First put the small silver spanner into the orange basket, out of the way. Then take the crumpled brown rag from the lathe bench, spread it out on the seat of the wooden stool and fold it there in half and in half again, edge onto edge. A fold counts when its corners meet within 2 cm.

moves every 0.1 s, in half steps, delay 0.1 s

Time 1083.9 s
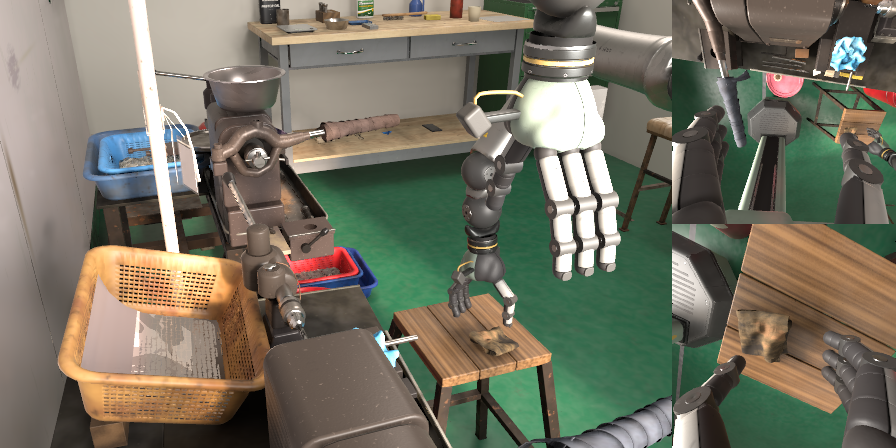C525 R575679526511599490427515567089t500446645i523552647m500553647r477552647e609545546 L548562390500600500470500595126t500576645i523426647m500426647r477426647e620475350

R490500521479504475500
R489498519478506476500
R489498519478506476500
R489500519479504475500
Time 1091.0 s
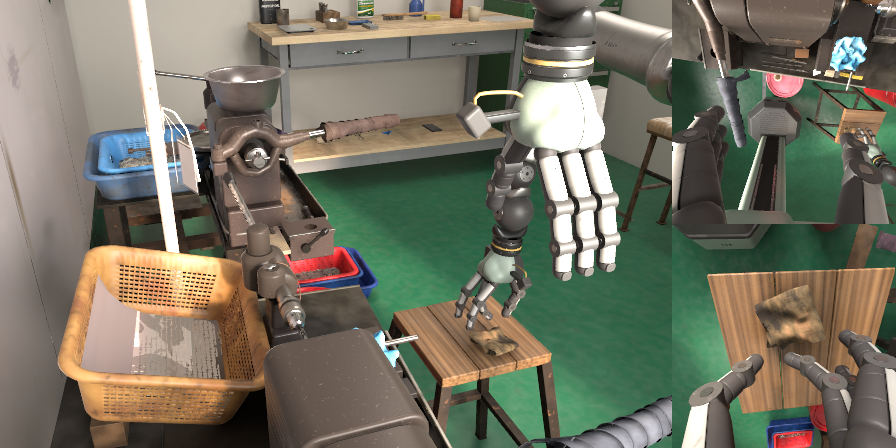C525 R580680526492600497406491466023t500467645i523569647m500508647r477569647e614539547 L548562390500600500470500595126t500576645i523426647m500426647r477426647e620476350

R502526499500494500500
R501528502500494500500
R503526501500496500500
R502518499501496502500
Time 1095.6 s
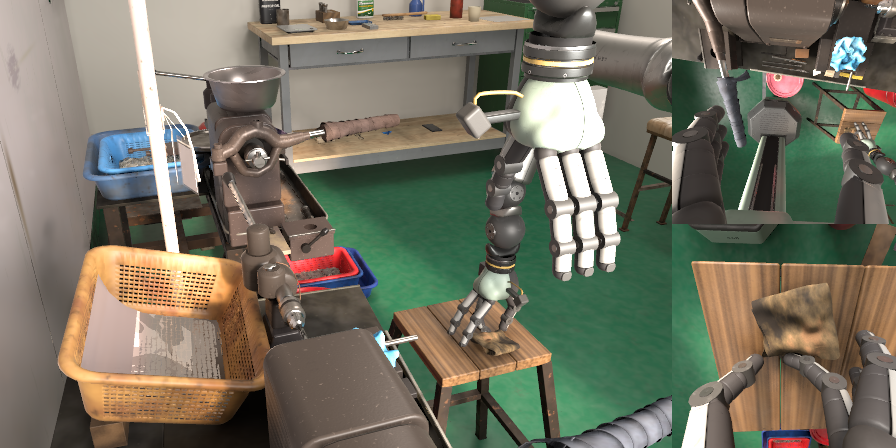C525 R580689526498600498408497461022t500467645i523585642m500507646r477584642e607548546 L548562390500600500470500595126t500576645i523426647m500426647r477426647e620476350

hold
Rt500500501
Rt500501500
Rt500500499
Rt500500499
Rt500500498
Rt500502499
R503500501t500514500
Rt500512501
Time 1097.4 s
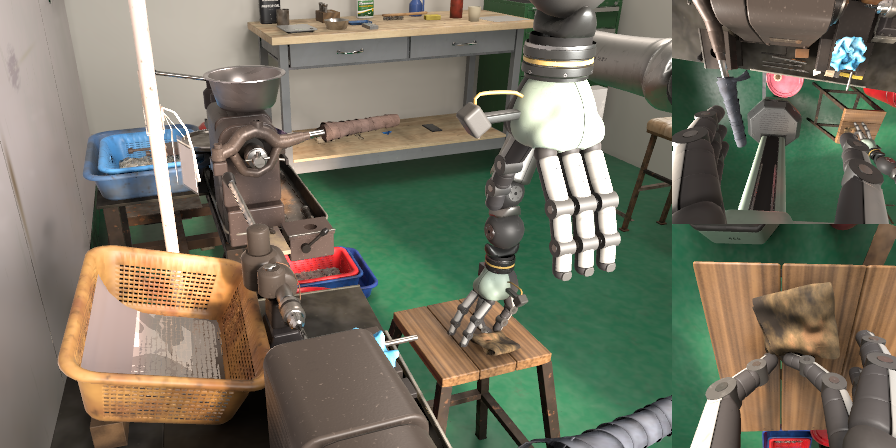C525 R580690526498600498408497461006t500482644i523585642m500507646r477584642e608548546 L548562390500600500470500595126t500576645i523426647m500426647r477426647e620476350

Rt500496500
Rt500500501
hold
R502500499499502503500
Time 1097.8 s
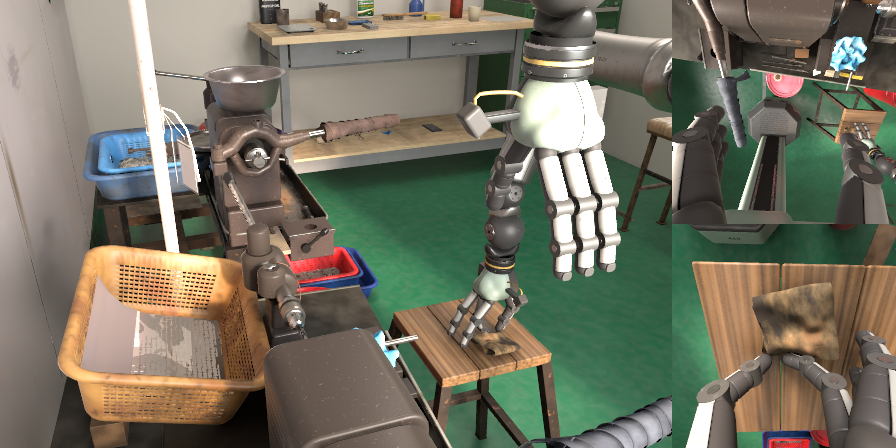C525 R580690526498600498408497461012t500477644i523585642m500507646r477584642e607548546 L548562390500600500470500595126t500576645i523426647m500426647r477426647e620476350

R502502499t500503501
R502504499499500506500t500503500
R502504499497500507500t500504500
hold
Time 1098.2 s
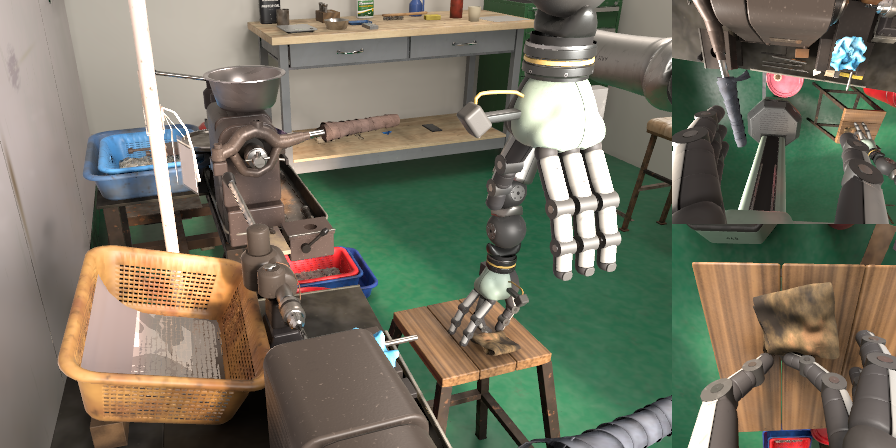C525 R580689526496600498408495461010t500479645i523585642m500507646r477584642e608547546 L549561390500600500470500595126t500576645i523426647m500426647r477426647e620475350

Rt500502500
Rt500501500
Rt500499500
Rt500497500
Rt500496501
Rt500496501
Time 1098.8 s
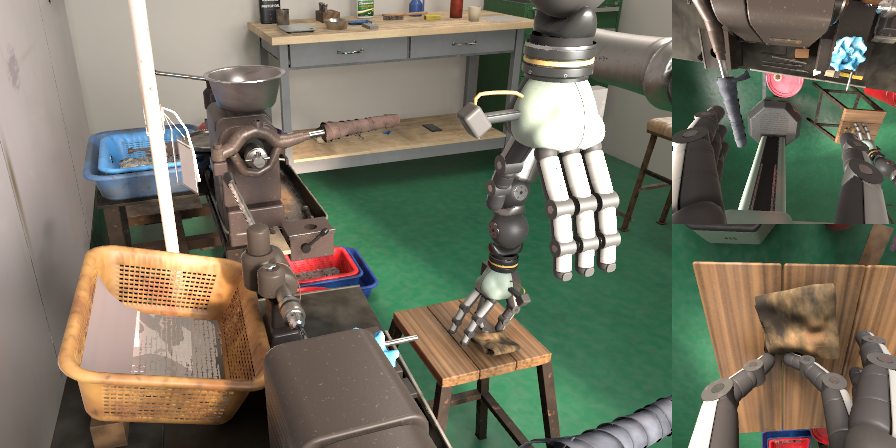C525 R580689526495600497408494461010t500479644i523585642m500507646r477584642e608547546 L548562390500600500470500595126t500576645i523426647m500426647r477426647e620476350

R499504498499500503500t500496501
hold
Rt500498502
R499502498500500500500t500499502
R499498498501500494500t500500502
R499496498502502492500t500501502
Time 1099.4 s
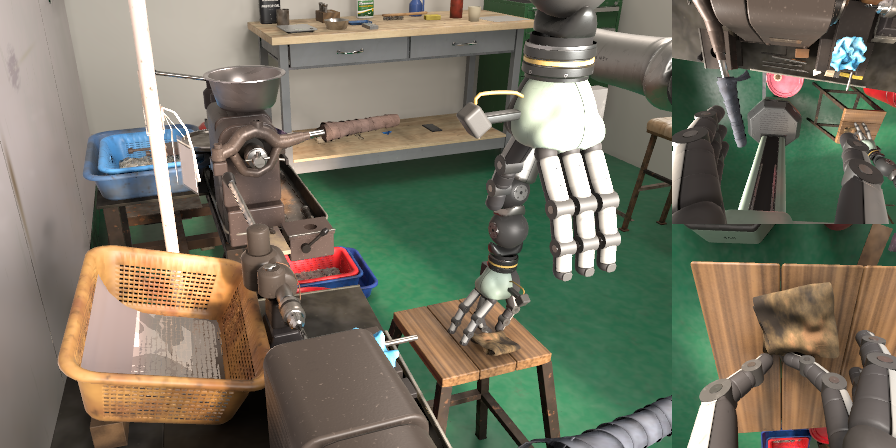C525 R580689526495600498408494461011t500478645i523585642m500507646r477584642e608547546 L548562390500600500470500595126t500576645i523426647m500426647r477426647e620476350

R501492497505506492500t500502501
R501490497504512495500t500502499
R501494497501518497500t500501499
R502498499500520500500t500500499
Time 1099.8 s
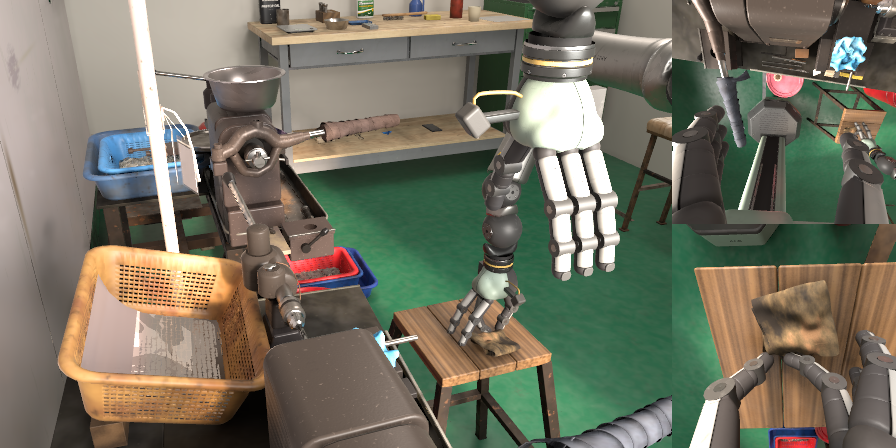C525 R580688526500600500406500467010t500479646i523585642m500507646r477584642e607547546 L548562390500600500470500595126t500576645i523426647m500426647r477426647e620475350

R502500499500516500500t500499499
R503502498
R502504499500502500500
R503504501
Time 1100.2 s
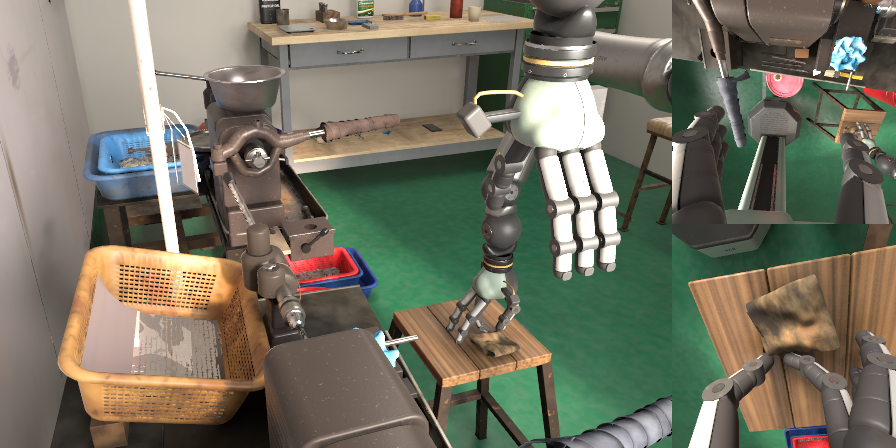C525 R580689526501600500403501476010t500479645i523585642m500507646r477584642e607548545 L548561390500600500470500595126t500576645i523426647m500426647r477426647e620475350

R502504499
R502504499
hold
hold
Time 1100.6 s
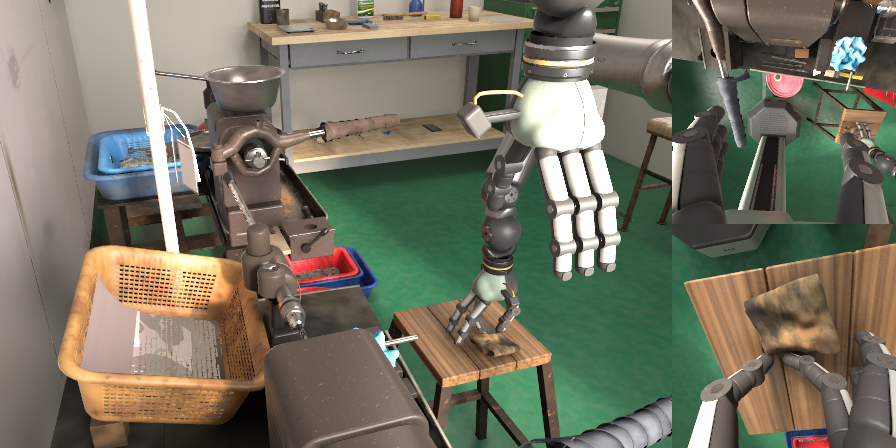C525 R580690526501600500403501476010t500479645i523585642m500507646r477584642e607549545 L548562390500600500470500595126t500576645i523426647m500426647r477426647e620475350

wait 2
R502494499
R502486499
R502482499
R502480499
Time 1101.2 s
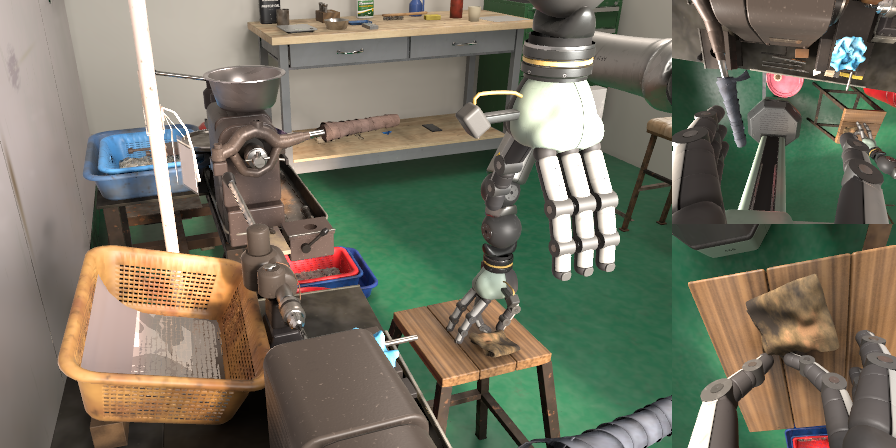C525 R580688526501600500403501476011t500479645i523585642m500507646r477584642e608547546 L548562390500600500470500595126t500576645i523426647m500426647r477426647e620476350

R502474499
R502468499
R502474499
R502488499
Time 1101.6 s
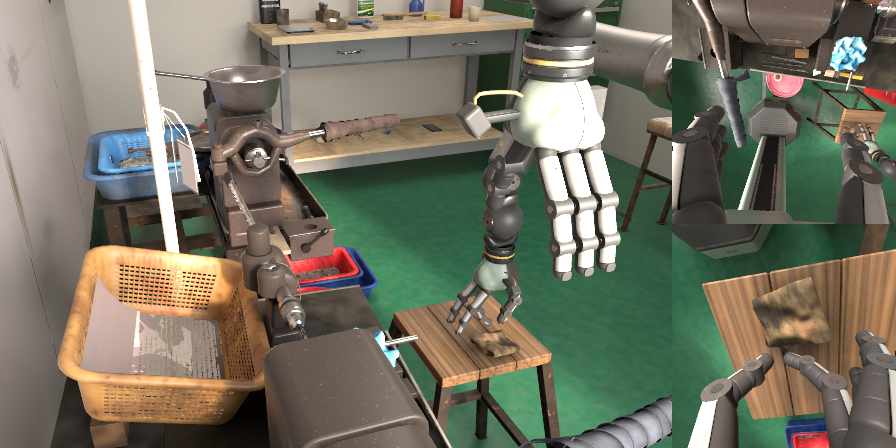C525 R580682526501600500403501476011t500479645i523585642m500507646r477584642e610543546 L548562390500600500470500595126t500576645i523426647m500426647r477426647e620475350

R500496500
R502498499
R502492499
R503486501
R503486501
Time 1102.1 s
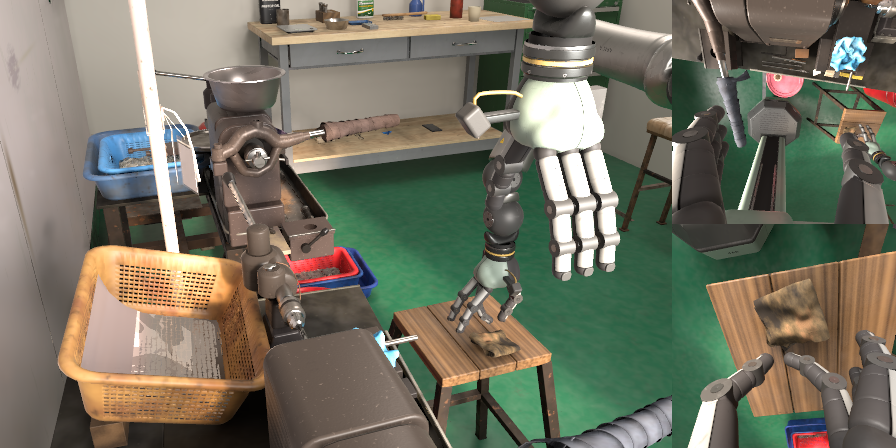C525 R580681526501600500403501476011t500479645i523585642m500507646r477584642e611543546 L548562390500600500470500595126t500576645i523426647m500426647r477426647e620476350

hold
hold
hold
hold
R500496500501504497500t500503500i500489505m500508500r500491504
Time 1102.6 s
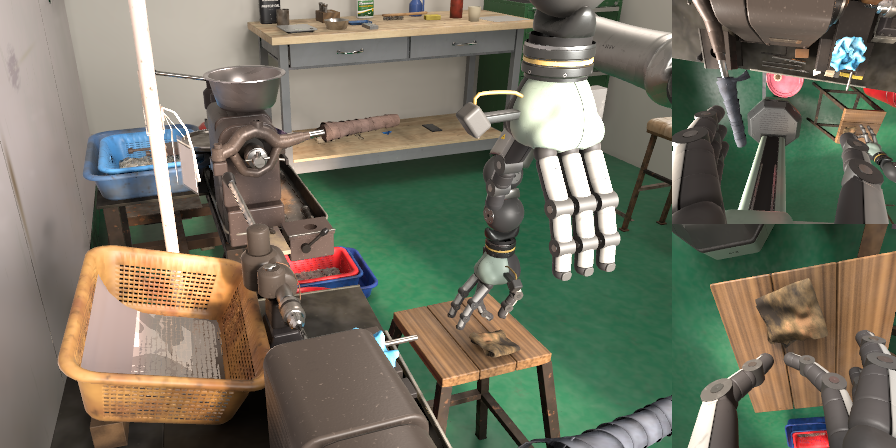C525 R580680526501600500403501476011t500479645i523585642m500507646r477584642e612541547 L548562390500600500470500595126t500576645i523426647m500426647r477426647e620476350

R498496501500508496500t500504500i500486505r500487505
R495494503499516491500i500484504r500485504
R493492504497522488500i500487501r500487502
R490490506498524485500i500490500r500490500
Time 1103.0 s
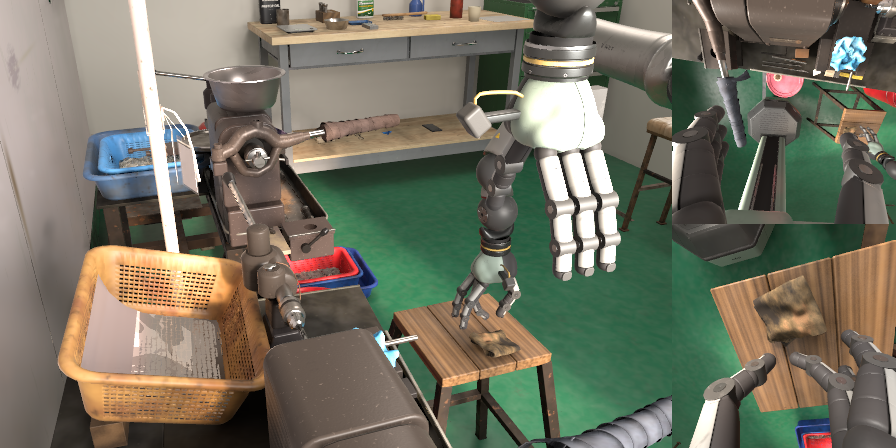C525 R579679527507600498401507487015t500482645i523567647m500515646r477568647e610543546 L548562390500600500470500595126t500576645i523426647m500426647r477426647e620475350

R491490508496528483500i500491500r500491500
R490490506495530482500i500491500r500491500
R490490506495530482500i500490500r500490500
R490490506495528482500i500489500r500489500
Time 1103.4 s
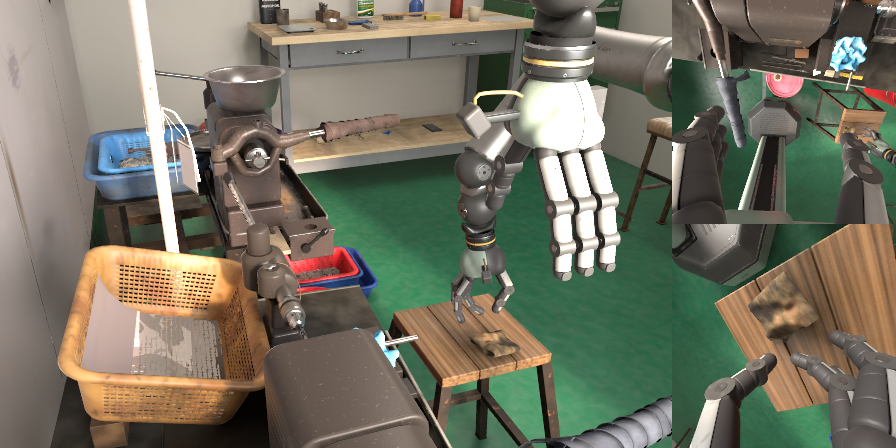C525 R577677528519598492402520509015t500483645i523556647m500515647r477557647e607546545 L548562390500600500470500595126t500576645i523426647m500426647r477426647e620475350

R491492508495528482500i500488500r500488500
R490496506496528483500i500488500r500488500
R493500507496530483500i500488500r500488500
R493504507495530482500i500488500r500488500
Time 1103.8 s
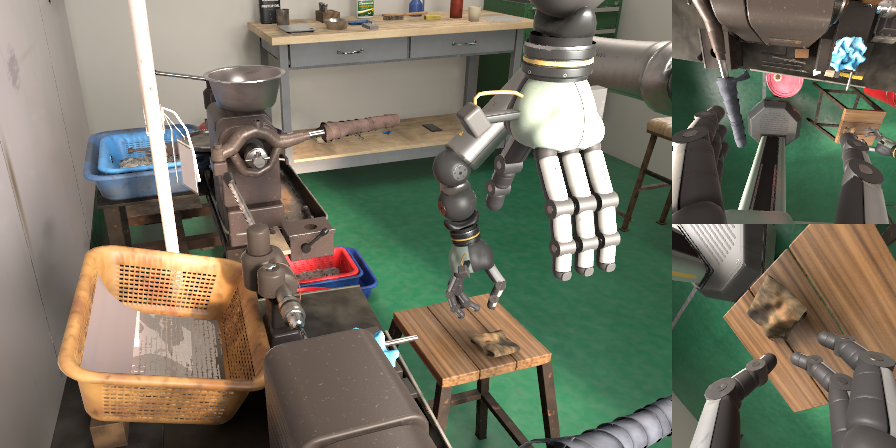C525 R575676530530594483410534529015t500483645i523543647m500515647r477543647e602551544 L548562390500600500470500595126t500576645i523426647m500426647r477426647e620475350

R493504507495528482500i500488500r500488500
R492504505496528483500i500488500r500488500
R493504507496528483500i500488500r500488500
R494506506495528482500i500488500r500488500
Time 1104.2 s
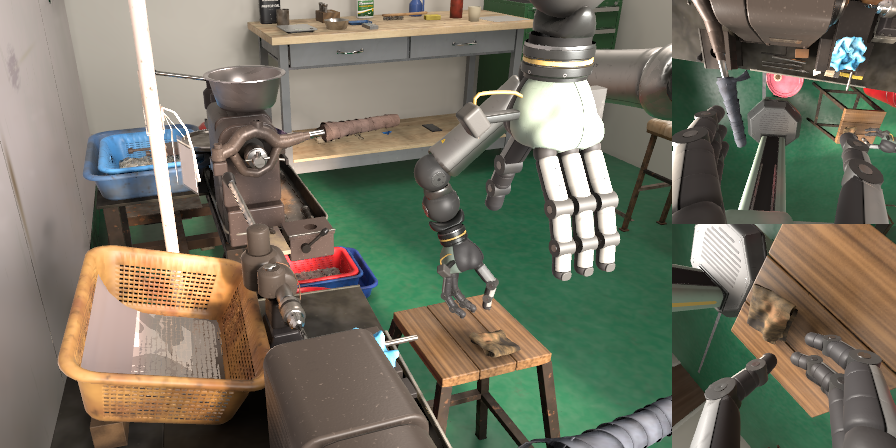C525 R573678531537589474422545544015t500483645i523531647m500515647r477531647e598556542 L548562390500600500470500595126t500576645i523426647m500426647r477426647e620475350

R494506506495528482500i500488500r500488500
R493504504496526483500t500502500i500499500m500499500r500499500
R496504505499522487500t500509497i500498499m500496499r500498499
R497502502499516491500t500499500i500498500m500501500r500498500
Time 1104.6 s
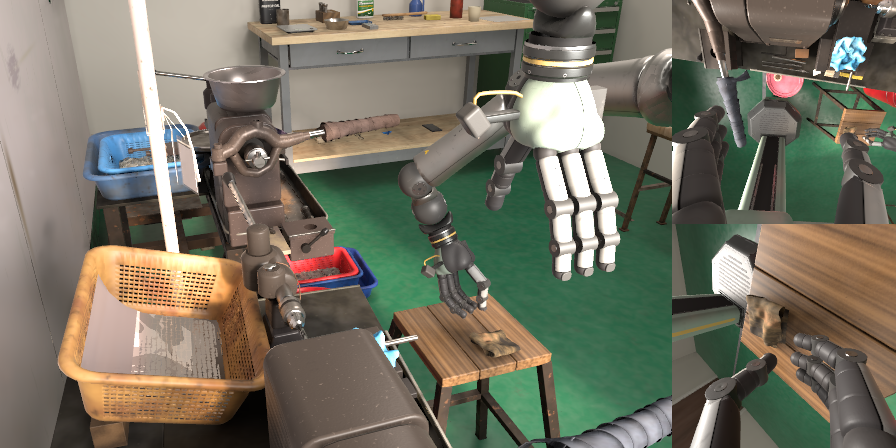C525 R571679532542583462441556558012t500484645i523521647m500514646r477522647e590566536 L548562390500600500470500595126t500576645i523426647m500426647r477426647e620475350

R500500500498510494500t500498500i500495500m500501500r500495500
R502498499t500496501
Rt500499500i500499500m500499500r500499500
Rt500499500i500498500m500501500r500497500
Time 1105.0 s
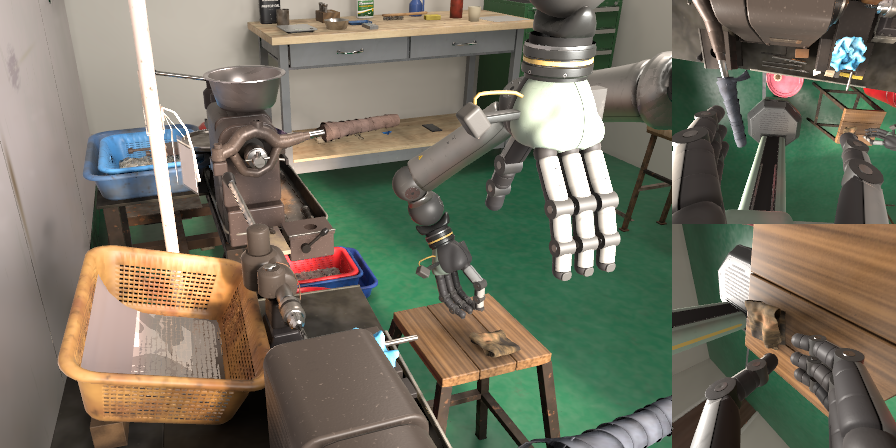C525 R571679533542581459446559560013t500484644i523517647m500515646r477518647e588569534 L548562390500600500470500595126t500576645i523426647m500426647r477426647e620475350

R502498499
Rm500501500
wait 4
R505498497
hold
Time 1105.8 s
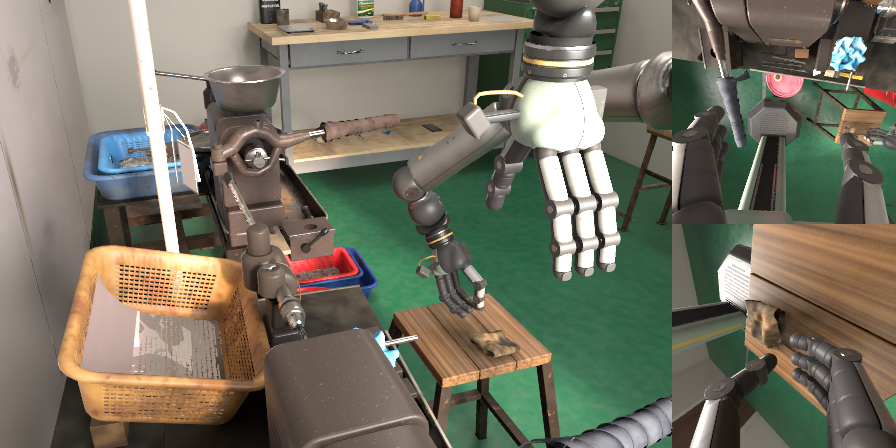C525 R571679533542581460445558560015t500483644i523516647m500516646r477515647e588569534 L548562390500600500470500595126t500576645i523426647m500426647r477426647e620475350

R504496500
hold
R502498499
Rt500498500i500502500m500502500r500502500
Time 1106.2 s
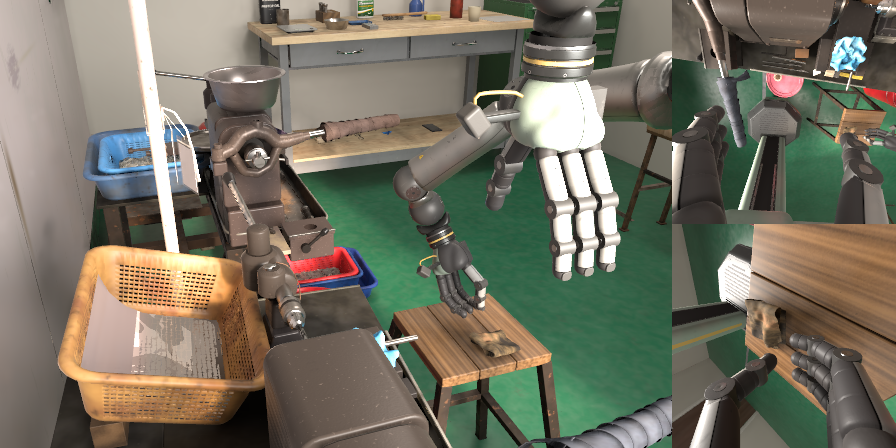C525 R571679533542581460445558560015t500483644i523516647m500516646r477515647e588569534 L548562390500600500470500595126t500576645i523426647m500426647r477426647e620475350

R505496497502496503500t500494500i500506500m500506500r500506500
R507496496503492508500t500491500i500509500m500509500r500509500
R508494495503486512500t500489500i500511500m500511500r500511500
R510492494505478516500t500488500i500512500m500512500r500512500
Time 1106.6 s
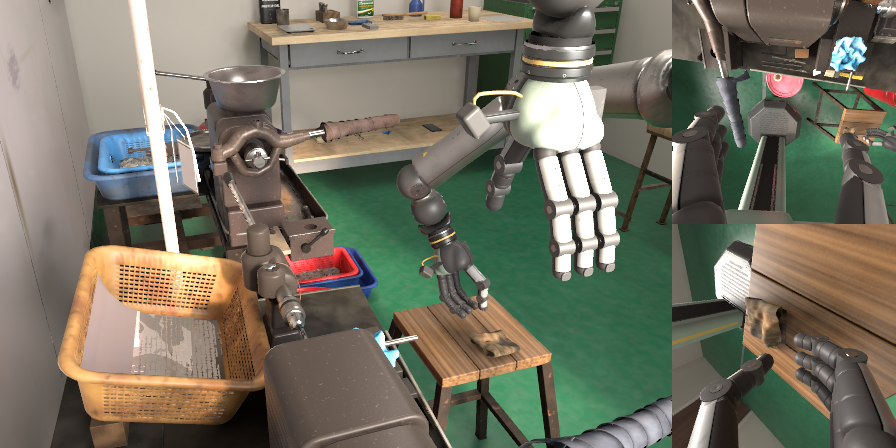C525 R572679532541583463441556558027t500477645i523522647m500522646r477521647e590566536 L548562390500600500470500595126t500576645i523426647m500426647r477426647e620475350

R512492490506474517500t500487500i500512500m500512500r500512500
R511492488506472520500t500487500i500512500m500512500r500512500
R512490490507472522500t500488500i500511500m500511500r500511500
R515490490507472522500i500507500
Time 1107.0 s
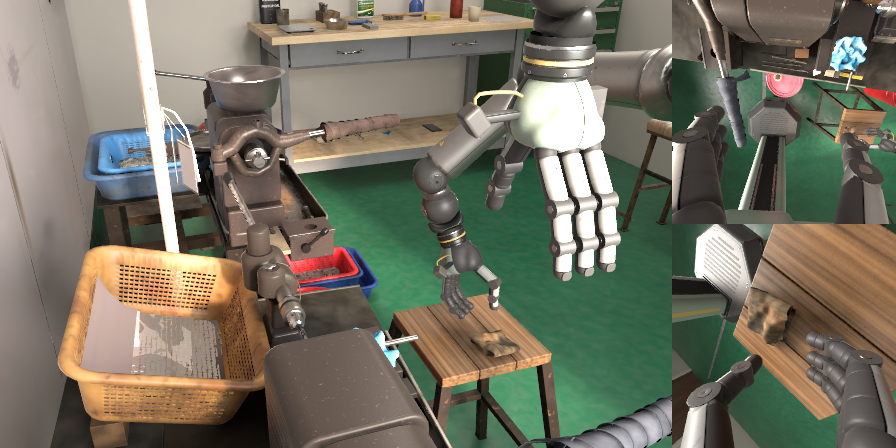C525 R574678530534591476421542545057t500462645i523537647m500537647r477537647e599555542 L548562390500600500470500595126t500576645i523426647m500426647r477426647e620475350

R515492490505472523500m500504500
R515494490507472522500
R515496490507472522500
R515500490507470522500
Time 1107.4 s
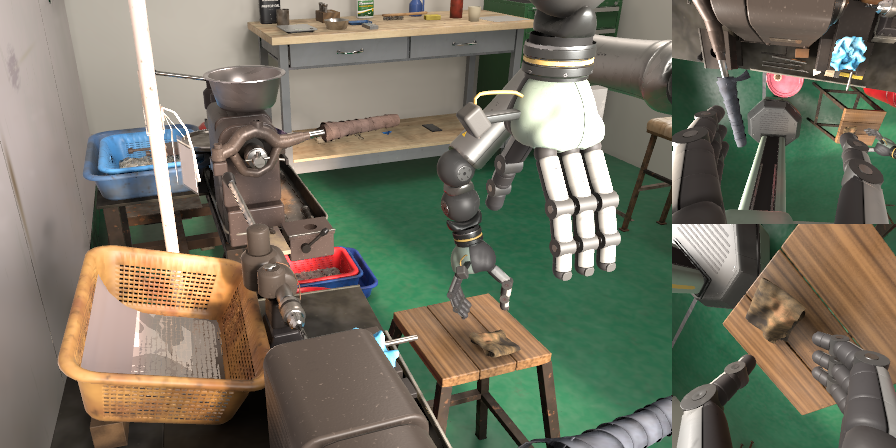C525 R577677529523597487407525527065t500458645i523540647m500541647r477541647e606547545 L548562390500600500470500595126t500576645i523426647m500426647r477426647e620475350

R515502490506470520500
R517504489506472520500
R517506489507472522500
R517506489507472522500e517488504
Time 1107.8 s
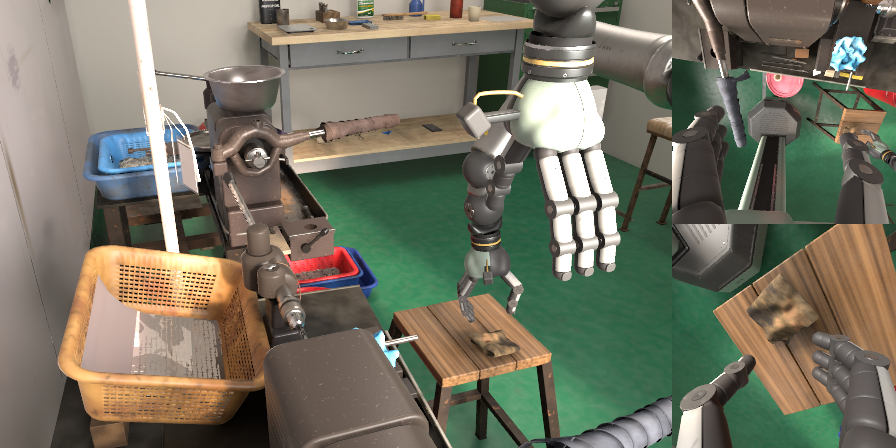C525 R579679527509599495401509506065t500457645i523540647m500541647r477541647e610542546 L548562390500600500470500595126t500576645i523426647m500426647r477426647e620475350

R515506490506474520500e517492504
R512504492504478517500
R510504494503484512500
R507502496503490508500
